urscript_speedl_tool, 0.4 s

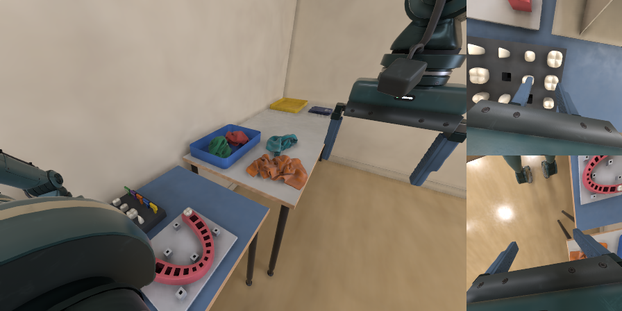R 219 153 230, 0 100 0, -82 0 58, 110. L -512 525 352, 14 98 -12, -62 0 -78, 46. Base. Camera 647, 0 52 85, 100 0 0

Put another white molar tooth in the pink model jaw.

speedl(in_tool([0.000, 0.000, 0.000, 0.00, 0.00, 0.00]), a=5) # right
rq_move(0) # right
speedl(in_tool([-0.022, 0.046, 0.013, 0.05, -0.03, -0.23]), a=5) # left
rq_move(149) # left
set_base([0.000, 0.000, 0.000])
